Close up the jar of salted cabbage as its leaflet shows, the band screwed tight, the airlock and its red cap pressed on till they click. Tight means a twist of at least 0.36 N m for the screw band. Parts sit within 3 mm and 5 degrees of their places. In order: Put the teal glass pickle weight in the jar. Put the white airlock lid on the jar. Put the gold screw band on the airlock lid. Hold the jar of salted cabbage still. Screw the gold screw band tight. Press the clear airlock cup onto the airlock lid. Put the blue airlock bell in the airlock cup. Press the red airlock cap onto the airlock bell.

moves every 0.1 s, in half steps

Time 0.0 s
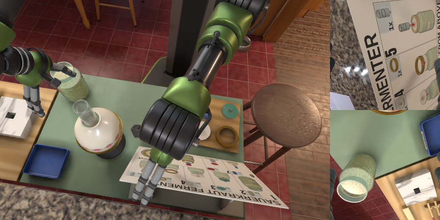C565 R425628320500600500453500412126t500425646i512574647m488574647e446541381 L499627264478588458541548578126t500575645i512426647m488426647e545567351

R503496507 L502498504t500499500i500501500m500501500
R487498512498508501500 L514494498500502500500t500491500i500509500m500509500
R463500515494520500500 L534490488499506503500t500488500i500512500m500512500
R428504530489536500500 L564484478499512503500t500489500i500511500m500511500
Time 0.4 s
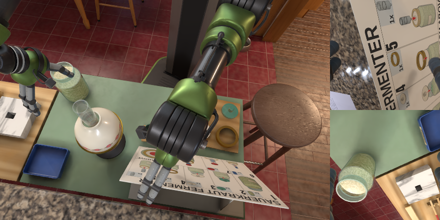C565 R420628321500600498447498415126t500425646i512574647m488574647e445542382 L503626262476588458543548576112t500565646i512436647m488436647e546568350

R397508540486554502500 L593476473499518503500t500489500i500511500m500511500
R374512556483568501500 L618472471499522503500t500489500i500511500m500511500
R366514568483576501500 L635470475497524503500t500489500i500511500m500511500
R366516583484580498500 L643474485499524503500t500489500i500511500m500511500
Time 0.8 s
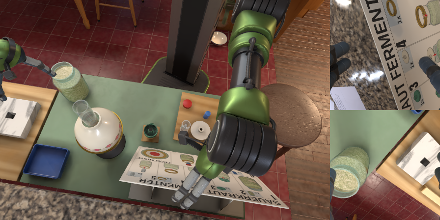C565 R397631330497599489417492445126t500425646i512574647m488574647e435551394 L524622257468587461552550569087t500553646i512449647m488449647e556570350

R372518594485584495500 L647476494498524501500t500489500i500511500m500511500
R383520604488586492500 L649478504498524501500t500489500i500511500m500511500
R397522612489584489500 L647482515498526501500t500500499i500501500m500501500
R413524616490584487500 L645486527499526498500t500491499i500507499m500507499
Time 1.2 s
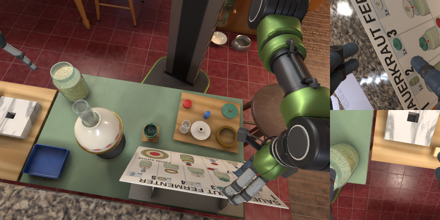C565 R376635348495599484400495496126t500425646i512574647m488574647e426560411 L550618258462586466562551560069t500544646i512458647m488458647e568574352

R428526618491584484500 L643490538501526497500t500496500i500504500m500504500
R445528620492584480500 L641494548500524496500t500495500i500505500m500505500
R461530620493582477500 L638500558500524496500t500491499i500507499m500507499
R481534616493580473500 L631506567500524494500t500482496i500514498m500514498
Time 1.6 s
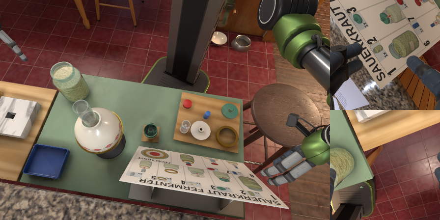C565 R366640369499598481412508547126t500425646i512574647m488574647e425570428 L575617267459587472571550549053t500535645i512465646m488465646e578578357

R496536612493578468500 L626510576501526493500t500501500i500499500m500499500
R514540602493576462500 L619516585503526490500i500496501m500496501
R528540594491574458500 L613522592503526490500i500493501m500493501
R543542584493572456500 L605528597504524490500
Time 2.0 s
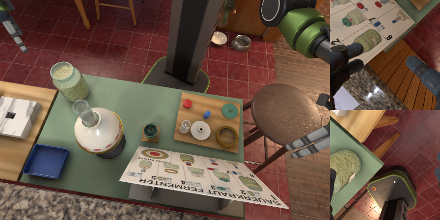C565 R369647387513596474448529580126t500425646i512574647m488574647e431578442 L596621283459589480581546538056t500537645i512464647m488464647e584583367

R555542575493570451500 L597534605504524488500
R567542563491568447500 L588540609505526485500
R575542551491566445500 L579548614506526482500
R586544540492562443500 L568554617507528480500
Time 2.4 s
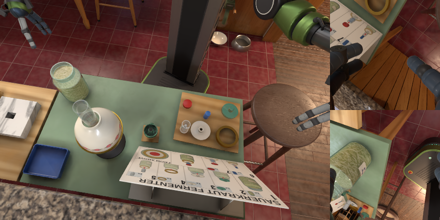C565 R381655398530587461498542591126t500425646i512574647m488574647e442585451 L612628303465593489589537525057t500538645i512463647m488463647e585588381

R593544531490560439500 L558562619506528478500
R600544522489556437500 L545568620505530476500
R606542515489554435500 L532574621507532475500
R611540506490552433500 L517578621506534472500
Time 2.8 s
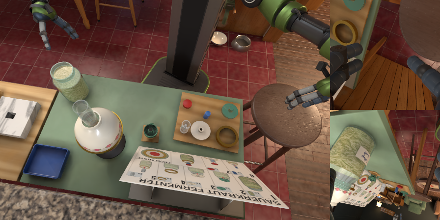C565 R400662402544569442545538581126t500425646i512574647m488574647e456589456 L620641325477597498597523508058t500538645i512463647m488463647e579591399

R616542502491550430500 L502584620503538471500
R618542499491546430500 L486584614501540471500
R618540497492544432500 L472582605498542473500
R606534495493536440500 L465568584493538479500
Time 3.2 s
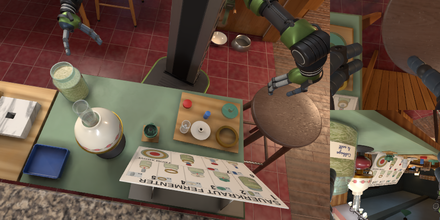C565 R421669401550544425578514561126t500425646i512574647m488574647e471592458 L617656345494600502598506483058t500538645i512463647m488463647e568590421

R585526495495528452500 L467552561494532485500
R555516497499518470500 L477532538494520492500
R527508498
R510502498500502496500
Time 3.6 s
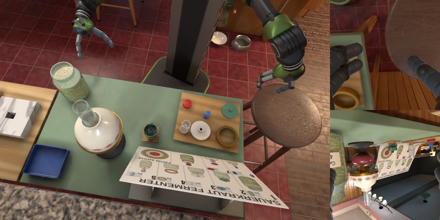C565 R430672400549535420586500552126t500425646i512574647m488574647e479592458 L614662351500600500596500472058t500538645i512463647m488463647e563587433

hold
hold
hold
B504497500
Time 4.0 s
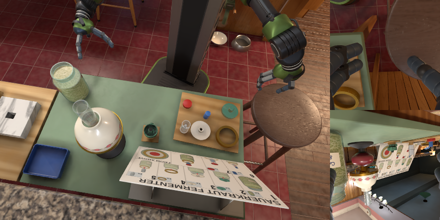C565 R430672400549534420585500552126t500425646i512574647m488574647e479592458 L614662351500600500596500472058t500538645i512463647m488463647e563587433

B513490501
B524480502
B534472503
B541467503
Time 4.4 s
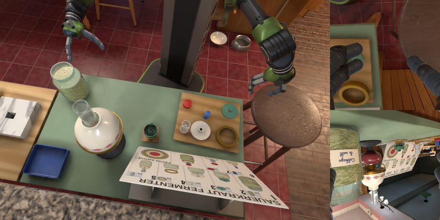C565 R417671394549534420585500553126t500425646i512574647m488574647e467592453 L601662346499600500596500473058t500538645i512463647m488463647e552587429

B544465503
B541467503
B534473503
B524481502
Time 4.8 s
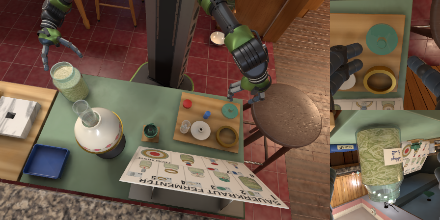C565 R396673383551534421584499554126t500425646i512574647m488574647e446592444 L580661337501600500596499473058t500538645i512463647m488463647e532587420

B513490501
hold
hold
hold
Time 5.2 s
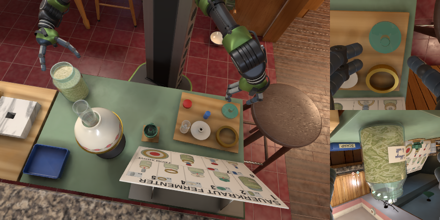C565 R396672383550534421584500554126t500425646i512574647m488574647e443592442 L580662337500600500596500473058t500538645i512463647m488463647e528587418

hold
hold
hold
hold
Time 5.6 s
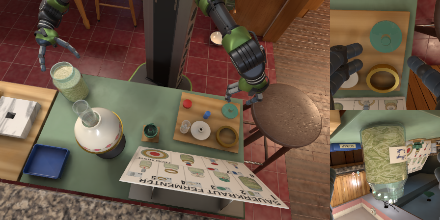C565 R395672383550534421584500553126t500425646i512574647m488574647e443592442 L579662336500600500596500473058t500538645i512463647m488463647e528587418

hold
hold
L504520500t500495500i500505500m500505500
L504544498
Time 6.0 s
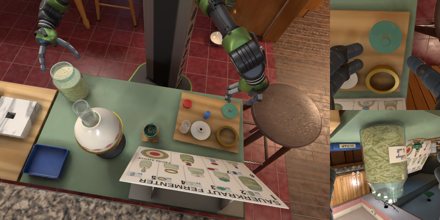C565 R395672383550534421584500554126t500425646i512574647m488574647e443592442 L580664337500600500596500473054t500536645i512465647m488465647e528587418

L504572498t500495500i500505500m500505500
L506586498t500495500i500505500m500505500
L504580498t500495500i500505500m500505500
L504562500t500495500i500505500m500505500
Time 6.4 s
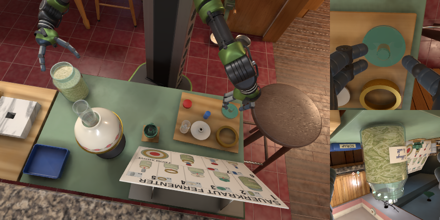C565 R395672383550534421584500553126t500425646i512574647m488574647e443592442 L581678336500600500596500473042t500530645i512471647m488471647e530589413

L503536501t500495500i500505500m500505500
Lt500495500i500505500m500505500
Lt500495500i500505500m500505500
Lt500495500i500505500m500505500
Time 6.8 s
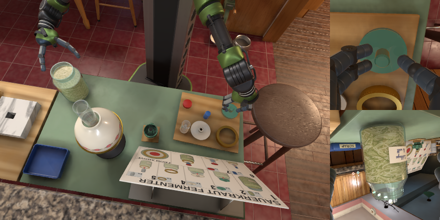C565 R395672383550534421584500553126t500425646i512574647m488574647e443592442 L581681336500600500596500473030t500524645i512477647m488477647e530589412

Lt500495500i500505500m500505500
Lt500495500i500505500m500505500
Lt500495500i500505500m500505500
Lt500495500i500505500m500505500
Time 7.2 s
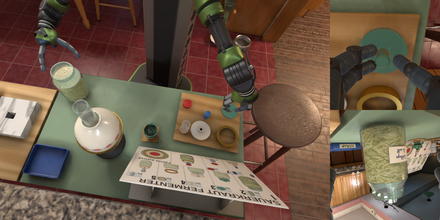C565 R395672383550534421584500553126t500425646i512574647m488574647e443592442 L581681336500600500596500473019t500518645i512482647m488482647e530589412

Lt500495500i500505500m500505500
Lt500495500i500505500m500505500
Lt500495500i500505500m500501500
Lt500498499i500502499m500502499
Lt500494497i500505498m500506498
Lt500489495i500509496m500510496
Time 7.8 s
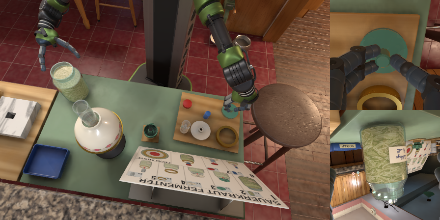C565 R395672383550534421584500553126t500425646i512574647m488574647e443592442 L581681336500600500596500473011t500514645i512486647m488485647e530589412

Lt500488495i500510496m500511496
Lt500488495
hold
hold
L498476501
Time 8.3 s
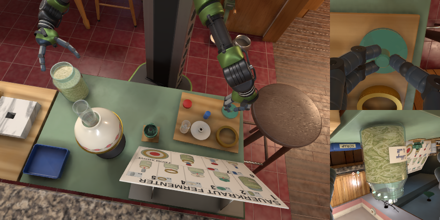C565 R395672383550534421584500553126t500425646i512574647m488574647e443592442 L581681336500600500596500473010t500513645i512487646m488486646e530589412

L494452500500502500500
L478434505500508500500
L468438507500510500500
L474458506500508500500
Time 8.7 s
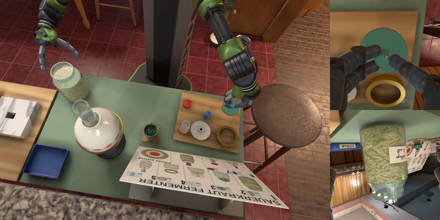C565 R395672383550534421584500554126t500425646i512574647m488574647e443592442 L577672336500600500595500470010t500513645i512487646m488486646e529588417

L488480503
hold
hold
hold
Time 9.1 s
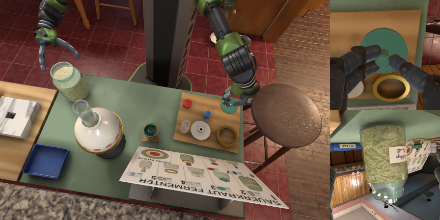C565 R395672383550534421584500553126t500425646i512574647m488574647e443592442 L576669337500600500595500468010t500513645i512487646m488486646e529587419

L489492485500508500500
L474484468500518500500
L454472445500528500500
L436464433501536502500
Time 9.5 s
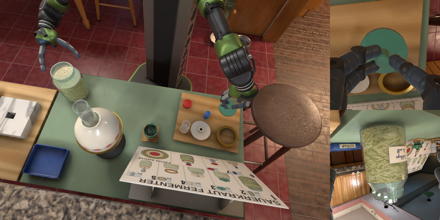C565 R395672383550534421584500553126t500425646i512574647m488574647e443592442 L572667332501600500592500460010t500513645i512487646m488486646e532588418

L417458430501542502500
L407458437499544503500
L398458451499546503500
L390458465499546503500
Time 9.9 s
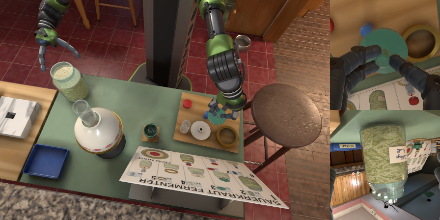C565 R395672383550534421584500554126t500425646i512574647m488574647e443592442 L556660320500600500578500437010t500513645i512487646m488486646e539589416

L386460480501546502500
L384462491501546502500
L384464502501544502500
L383466511499544503500
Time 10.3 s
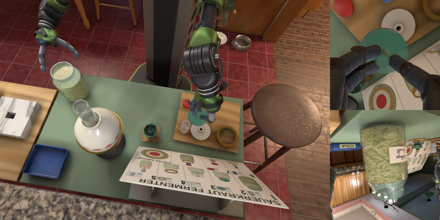C565 R395672383550534421584500554126t500425646i512574647m488574647e443592442 L535653317501600501557500418010t500513645i512487646m488486646e546589414

L385470521499544503500
L387472529501546502500
L390474537501546502500
L389474539501546502500
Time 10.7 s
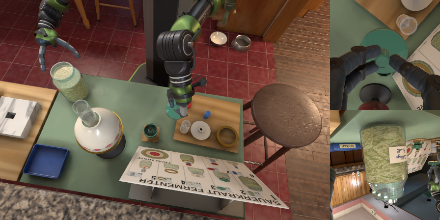C565 R395672383550534421584500554126t500425646i512574647m488574647e443592442 L514648321501600500532500405010t500513645i512487646m488486646e552589412

L388476544502546504500
L387476546502546504500
L385476547501544502500
L383474548501544502500
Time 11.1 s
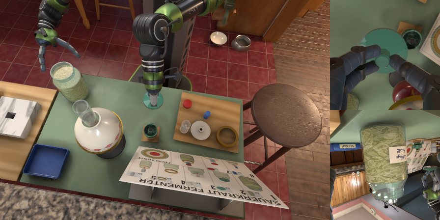C565 R395672383550534421584500554126t500425646i512574647m488574647e443592442 L494644329501600500504500400010t500513645i512487646m488486646e555589406

L382474549501542502500
L382474549501542502500
L380474549501538502500
L380474549503536501500
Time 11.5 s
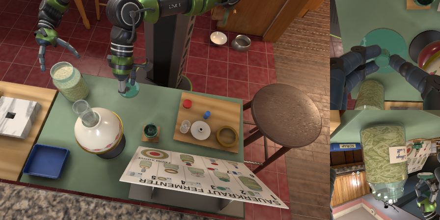C565 R395672383550534421584500553126t500425646i512574647m488574647e443592442 L472639337501600500478500402010t500513645i512487646m488486646e550591397

L380474549503534501500
L379474548503532501500
L378476546501530502500
L380478545501526502500
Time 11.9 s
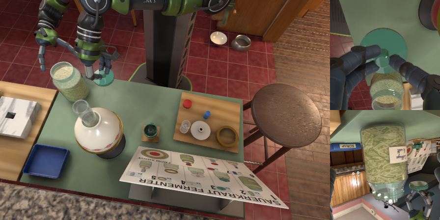C565 R395672383550534421584500553126t500425646i512574647m488574647e443592442 L450635345501600500459501409010t500513645i512487646m488486646e537592390

L379482541501524502500
L378486539501522502500
L378492535501518502500
L382500529501516502500
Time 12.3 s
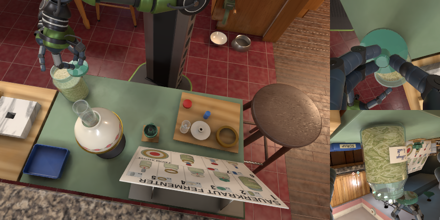C565 R395672383550534421584500553126t500425646i512574647m488574647e443592442 L427633352501600500446501416010t500513645i512487646m488486646e519589387

L403510522501512502500
L431518517501508502500
L463514511
hold
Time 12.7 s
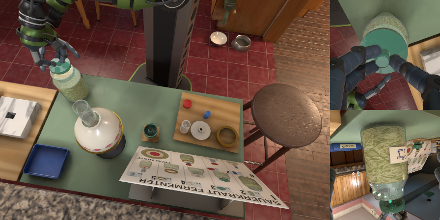C565 R395672383550534421584500553126t500425646i512574647m488574647e443592442 L412636355501600501441501419010t500513645i512487646m488486646e507586385

hold
hold
hold
L502498499
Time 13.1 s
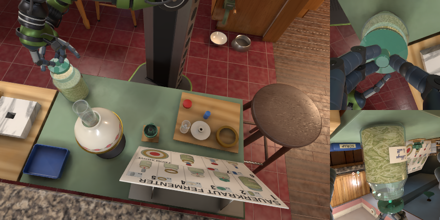C565 R395672383550534421584500553126t500425646i512574647m488574647e443592442 L412636355500600501441501419010t500513645i512487646m488486646e507586385

hold
hold
L504496500
hold
hold
